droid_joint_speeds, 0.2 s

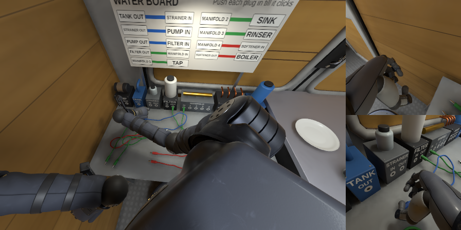R joints 23 -1 -15 74 -41 -100 134, 573 -279 61, 45 -22 -87, -44 -90 0, 13, tips 17 27 106, 17 66 107, 6 43 74, -10 40 66, -22 39 59. L joints 93 3 -133 131 70 -102 -125, 340 140 162, 50 0 -87, 0 -100 0, 14, tips 18 -26 106, 17 -67 107, 6 -44 75, -10 -40 66, -21 -39 60. Torso joints 800. Base. Head -49 54. Camera 98 -55 701, 38 -44 -81, -76 -65 0

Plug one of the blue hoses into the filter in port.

[-0.04, 0.03, -0.02, 0.06, 0.03, 0.04, -0.06, 0.88, 0.001, -0.016, 0.009, -0.003, 0.022, 0.009, 0.000, 0.000, 0.006, 0.000, 0.000, 0.006, 0.000, -0.002, 0.006, 0.00, 0.00, 0.00, 0.00, 0.00, 0.00, -0.01, 0.85, 0.000, 0.000, 0.000, 0.000, 0.000, 0.000, 0.000, 0.000, 0.000, 0.000, 0.000, 0.000, 0.000, 0.000, 0.000, 0.000, 0.000, 0.000, 0.00, 0.00, 0.00]
